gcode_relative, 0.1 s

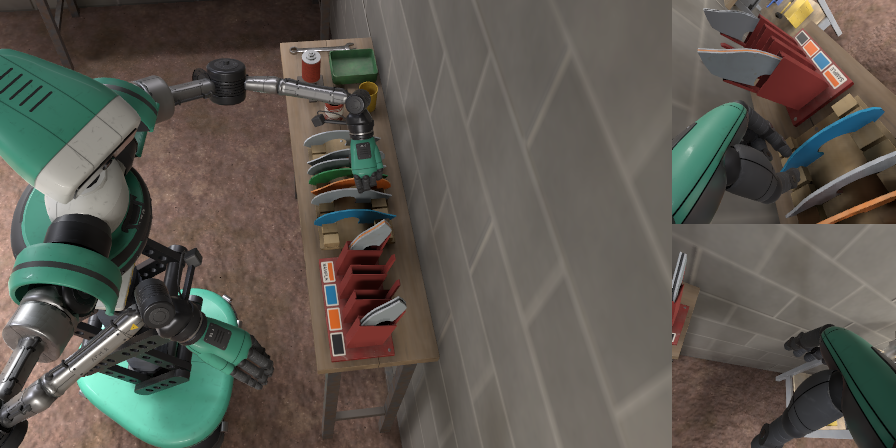R 368 -331 1249, 0 0 -100, 98 -21 0, 96, tips 15 -12 123, 21 106 124, 4 106 125, -13 107 122, -28 104 102. L 585 252 963, 8 0 -100, -19 98 -2, 5, tips 15 -32 124, 16 -62 126, 7 -43 74, -10 -40 66, -21 -40 59. Base. Camera 524 -739 2384, 0 52 -85, 100 5 4

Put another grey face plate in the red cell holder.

T2 G91 G1 X1.7 Y6.7 Z-7.5 A0.0 B0.8 C0.0 S5.4
